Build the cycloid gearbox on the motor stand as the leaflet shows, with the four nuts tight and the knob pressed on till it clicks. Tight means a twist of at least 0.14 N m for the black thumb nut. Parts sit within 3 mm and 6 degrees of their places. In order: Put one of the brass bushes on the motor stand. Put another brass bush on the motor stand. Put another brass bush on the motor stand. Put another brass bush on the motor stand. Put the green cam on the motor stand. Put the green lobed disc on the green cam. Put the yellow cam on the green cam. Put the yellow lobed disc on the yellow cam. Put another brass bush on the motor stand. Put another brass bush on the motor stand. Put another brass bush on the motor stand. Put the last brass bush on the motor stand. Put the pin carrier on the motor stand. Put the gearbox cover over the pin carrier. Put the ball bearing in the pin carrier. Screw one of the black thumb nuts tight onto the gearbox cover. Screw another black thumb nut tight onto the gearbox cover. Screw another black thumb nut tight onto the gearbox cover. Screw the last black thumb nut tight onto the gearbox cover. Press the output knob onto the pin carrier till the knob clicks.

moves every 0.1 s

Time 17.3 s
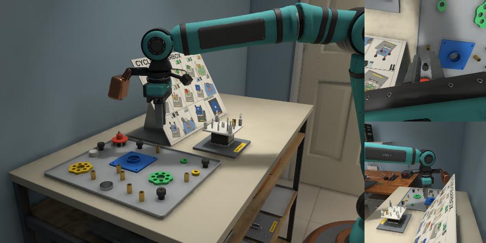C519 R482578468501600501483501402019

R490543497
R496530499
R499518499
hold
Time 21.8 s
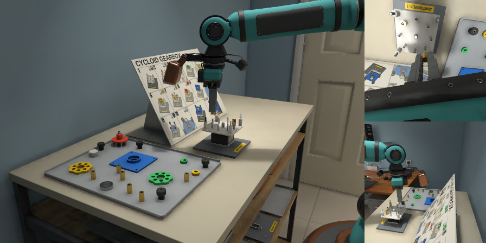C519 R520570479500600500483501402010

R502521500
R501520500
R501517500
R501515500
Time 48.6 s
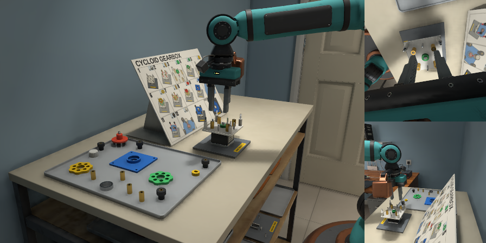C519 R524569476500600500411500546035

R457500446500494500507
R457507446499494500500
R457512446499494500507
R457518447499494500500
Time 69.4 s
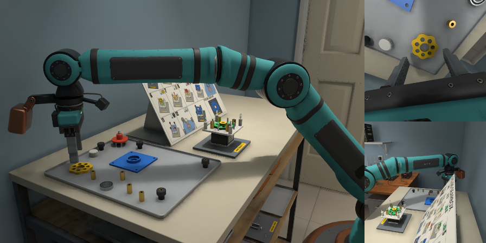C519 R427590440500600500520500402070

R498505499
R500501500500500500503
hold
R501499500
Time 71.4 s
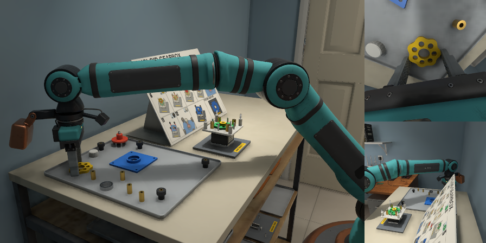C519 R426599440501600500520500402061

hold
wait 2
R502487500500499501500
R505476502500498501500
R518464507500494501500
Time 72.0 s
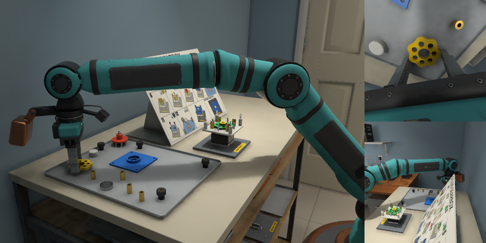C519 R427596440500600500522500402061

R534459513500490500500
R550462519500487500500
R560467523500485500500
R566473525500484500500
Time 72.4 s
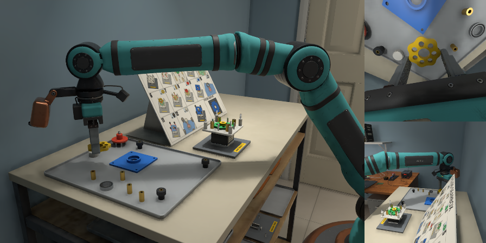C519 R441585446500600500535500406061

R569477526500484500500
R570478527500484500500
R570478527500484500500
R570478527500484500500
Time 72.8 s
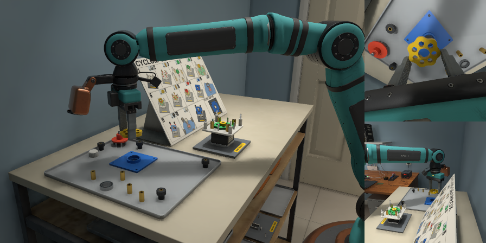C519 R462578454499600500551500414061

R570479527500484499500
R570479527500484499500
R570480527500484499500
R570481527500484500500
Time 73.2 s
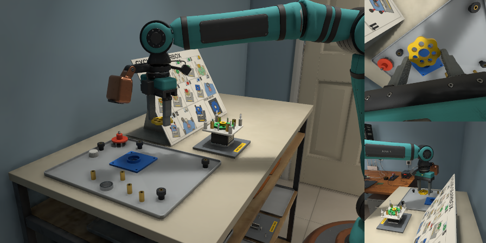C519 R484572462500600500565500424061

R571483527501485500500
R571486528501485500500
R572490527500485500500
R572494527500484500500
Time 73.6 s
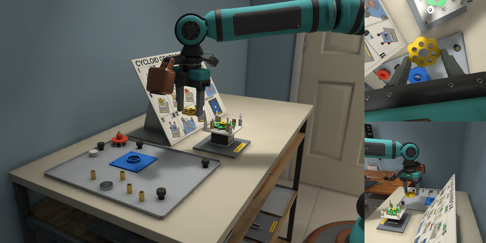C519 R505569470499600500577501436061

R570498527500484499500
R563503524500486499500
R551508520500489499500
R535510513
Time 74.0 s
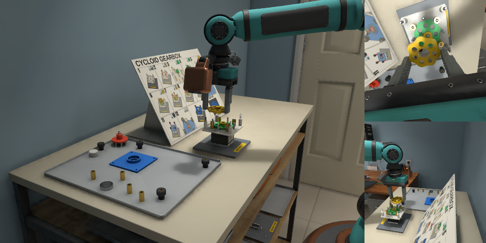C519 R524570477500600500586500448061

R521509508
hold
R505503501501499500500
hold
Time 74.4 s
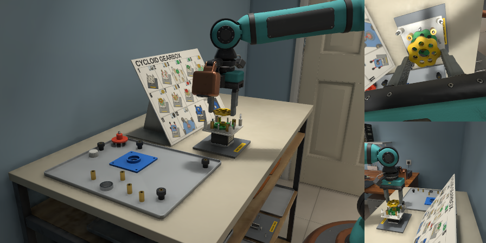C519 R528572479500600500587500450061

R502499500
R502498500500500500500
hold
R501500500
R501507500
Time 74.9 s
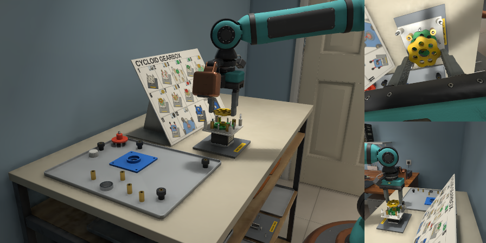C519 R528572479500600500587500450061

R501514500
R501517500
R501515500
R501511500
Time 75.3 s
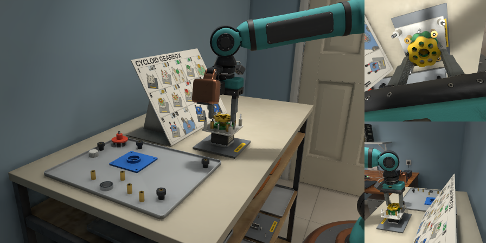C519 R528577479500600500587500450061

R501506500
hold
hold
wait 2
R502501500
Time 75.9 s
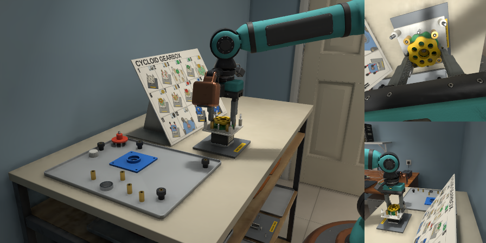C519 R527579479500600500587500450061

R502503500
hold
R501502500
R501501501
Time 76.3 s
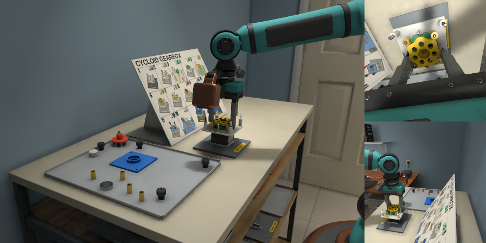C519 R528580479500600500587500450061

hold
R501502500
hold
hold
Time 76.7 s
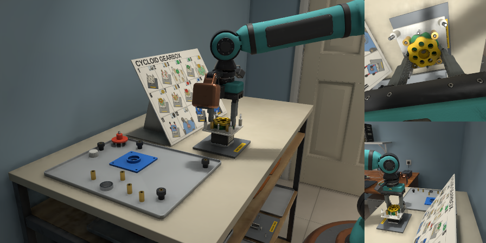C519 R528580479500600500587500450061

hold
hold
R501499500
R501498500
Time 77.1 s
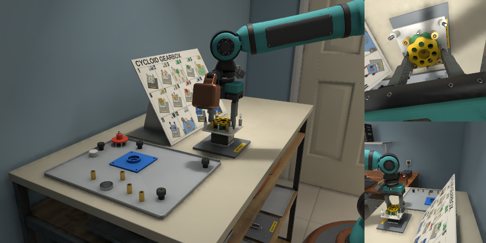C519 R528580479500600501587500450061

R501497499
hold
hold
hold
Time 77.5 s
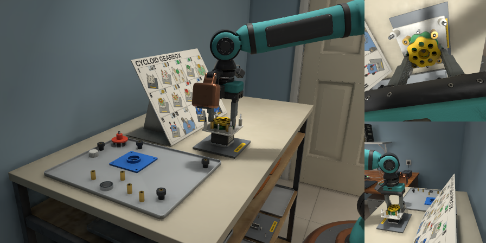C519 R528580479500600500587500450061

hold
R501500500
hold
R502501501
hold
